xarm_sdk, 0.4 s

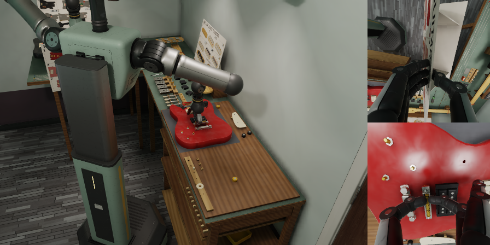R 352 -353 70, 3 0 -100, 81 58 3, 2, tips 0 -13 128, 23 92 138, 0 7 130, -23 90 140. L 434 413 401, 6 5 -100, 72 69 8, 0, tips 0 9 144, 23 -6 146, 0 -6 146, -23 -6 146. Base. Camera -1059 -747 1122, 77 26 -59, 33 -94 2
right.set_servo_cartesian([351.8, -353.5, 70.2, 178.5, 1.0, 125.5])
right.set_gripper_position(10)
right.move_thumb(0.0, -12.7, 128.4)
right.move_index(23.0, 91.6, 138.3)
right.move_middle(0.0, 6.5, 130.4)
right.move_ring(-23.0, 89.5, 139.7)
left.set_servo_cartesian([433.7, 413.2, 401.3, 175.7, 0.1, 134.2])
left.set_gripper_position(0)
left.move_thumb(0.0, 9.0, 143.7)
left.move_index(23.0, -6.3, 145.7)
left.move_middle(0.0, -6.2, 145.6)
left.move_ring(-23.0, -5.9, 145.5)
base.move(0.0, 0.0, 0.0)

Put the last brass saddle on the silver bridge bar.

right.set_servo_cartesian([351.9, -353.8, 70.1, 178.5, 1.0, 125.5])
right.set_gripper_position(34)
right.move_thumb(0.0, -13.6, 128.3)
right.move_index(23.0, 91.4, 138.5)
right.move_middle(0.0, 8.8, 129.8)
right.move_ring(-23.0, 89.3, 140.7)
left.set_servo_cartesian([433.7, 413.1, 402.1, 175.6, 0.1, 134.2])
left.move_thumb(0.0, -12.7, 130.9)
left.move_index(23.0, 7.0, 138.7)
left.move_middle(0.0, 6.9, 138.7)
left.move_ring(-23.0, 9.0, 137.6)
base.move(-0.1, 0.0, 0.0)
